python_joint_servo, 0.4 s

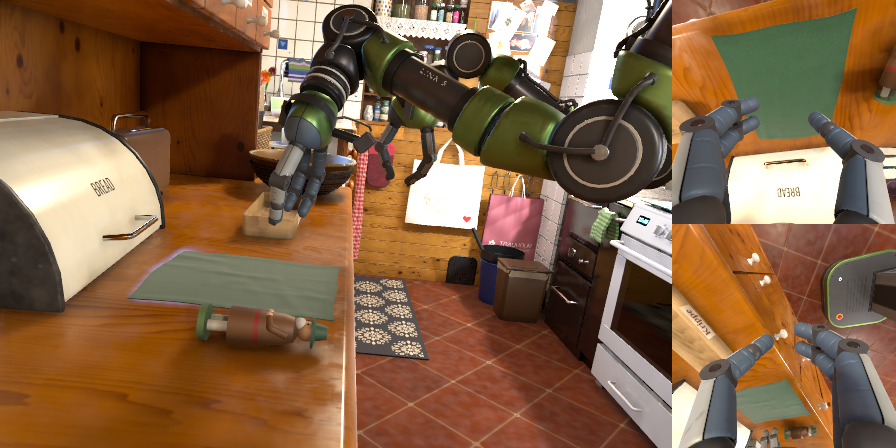R joints -13 -7 128 -14 -78 -162, 465 -161 132, 9 -1 -100, -99 12 -9, 22, tips 0 -20 146, 12 19 147, -12 19 147. L joints -18 14 100 -45 -110 -85, 562 154 109, 21 0 -98, 0 100 0, 54, tips 0 36 146, 12 -35 146, -12 -35 146. Torso joints 741. Base. Camera 321 777 253, 26 -94 -23, -95 -29 9
right.servo_j([-0.234, -0.131, 2.239, -0.253, -1.360, -2.832])
right.gripper.move(0.022)
right.move_thumb(0.000, -0.020, 0.146)
right.move_index(0.012, 0.019, 0.147)
right.move_middle(-0.012, 0.019, 0.147)
left.servo_j([-0.310, 0.238, 1.738, -0.782, -1.913, -1.481])
left.gripper.move(0.054)
left.move_thumb(0.000, 0.036, 0.146)
left.move_index(0.012, -0.035, 0.146)
left.move_middle(-0.012, -0.035, 0.146)
torso.move(0.741)
base.move(0.000, 0.000, 0.000)

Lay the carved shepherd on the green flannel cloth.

right.servo_j([-0.240, -0.126, 2.234, -0.258, -1.363, -2.828])
right.gripper.move(0.023)
left.servo_j([-0.305, 0.240, 1.735, -0.779, -1.909, -1.483])
left.move_thumb(0.000, 0.036, 0.145)
left.move_index(0.012, -0.035, 0.147)
left.move_middle(-0.012, -0.035, 0.147)
base.move(0.004, 0.007, 0.053)
